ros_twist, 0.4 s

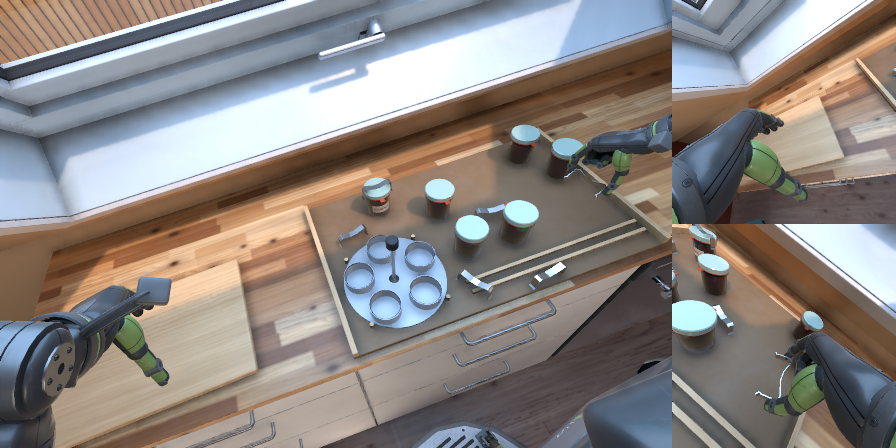R 370 -537 108, 1 18 -98, 100 -2 0, 47, tips 16 4 125, 14 88 125, 7 44 65, -9 40 58, -21 40 53. L 463 336 306, 0 0 -100, -100 0 0, 96, tips 15 12 123, 21 -106 124, 4 -106 125, -13 -107 122, -28 -104 102. Base. Camera 149 156 720, 60 -23 -77, -53 -84 -16

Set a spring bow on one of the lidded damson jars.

right_twist: {linear: {x: 0.041, y: -0.023, z: 0.079}, angular: {x: -0.68, y: -0.02, z: 0.24}}
right_gripper: {position: 0.033}
right_thumb: {thumb_x: 0.000, thumb_y: 0.000, thumb_z: 0.000}
right_index: {index_x: 0.000, index_y: 0.000, index_z: 0.000}
right_middle: {middle_x: 0.000, middle_y: 0.003, middle_z: -0.001}
right_ring: {ring_x: -0.002, ring_y: 0.002, ring_z: -0.002}
right_little: {little_x: -0.001, little_y: 0.002, little_z: -0.002}
left_twist: {linear: {x: 0.001, y: 0.000, z: 0.000}, angular: {x: 0.00, y: 0.00, z: 0.00}}
left_gripper: {position: 0.096}
left_thumb: {thumb_x: 0.000, thumb_y: 0.000, thumb_z: 0.000}
left_index: {index_x: 0.000, index_y: 0.000, index_z: 0.000}
left_middle: {middle_x: 0.000, middle_y: 0.000, middle_z: 0.000}
left_ring: {ring_x: 0.000, ring_y: 0.000, ring_z: 0.000}
left_little: {little_x: 0.000, little_y: 0.000, little_z: 0.000}
cmd_vel: {linear: {x: 0.000, y: 0.000}, angular: {z: 0.000}}
